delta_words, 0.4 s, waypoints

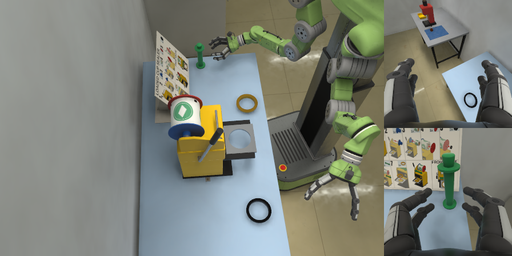R 13 1552 1345, -94 33 -11, -12 1 99, 60, tips 18 -38 146, 18 38 146, -18 38 146, -18 -38 146. L 364 1135 329, -36 58 -72, -89 0 45, 126, tips 18 74 147, 18 -74 147, -18 -74 147, -18 74 147. Base. Camera 1667, -6 87 48, 100 7 0

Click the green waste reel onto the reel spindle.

R left 30 down 10 near 1 tipaway 0 close 13t500507500i500493500m500494500r500506500 L left 1 tipaway 0m500500500 B500500500
